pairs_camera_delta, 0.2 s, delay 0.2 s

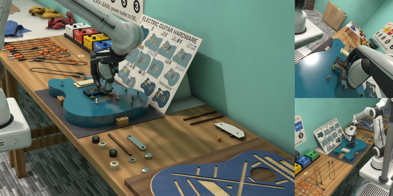R -167 -28 1651, -7 88 48, -51 -44 74, 0, tips 24 51 155, 26 80 157, 9 64 89, -14 61 80, -31 59 72. Base. Camera 1520, 2 -91 -41

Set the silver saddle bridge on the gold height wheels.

position x=+0 y=+2 z=+0 rotation rx=-1.5 ry=+0.9 rz=+0.1 thumb thumb_x=+1 thumb_y=+12 thumb_z=-6 index index_x=+2 index_y=-11 index_z=-6 middle middle_x=+0 middle_y=+0 middle_z=+0 ring ring_x=+0 ring_y=+0 ring_z=+0 little little_x=+1 little_y=+0 little_z=+1 | base forward=+0 left=+0 turn_left=+0.0
